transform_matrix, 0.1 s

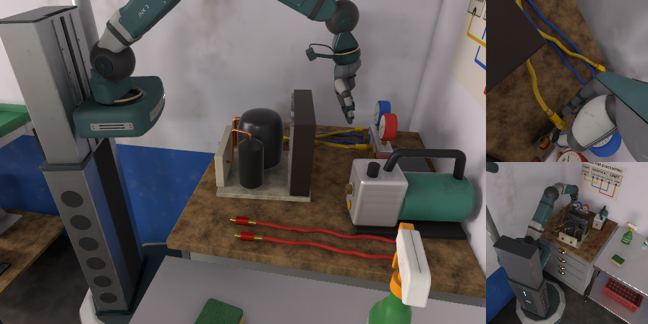R 677 -130 368, 14 -63 -76, 22 77 -60, 16, tips 16 25 124, 15 69 126, 6 43 74. Base. Camera 402 -918 735, 0 85 -53, 100 -1 -2
matrix: -0.965 0.219 0.144 0.677 0.082 0.773 -0.630 -0.130 -0.249 -0.596 -0.763 0.368; gripper: 0.016; thumb: 0.016 0.025 0.124; index: 0.015 0.069 0.126; middle: 0.006 0.043 0.074
base: 0.000 0.000 0.000

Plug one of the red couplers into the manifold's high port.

matrix: -0.968 0.210 0.139 0.676 0.077 0.772 -0.631 -0.130 -0.240 -0.600 -0.763 0.375; gripper: 0.017; thumb: 0.015 0.023 0.124; index: 0.015 0.070 0.125; middle: 0.006 0.044 0.074
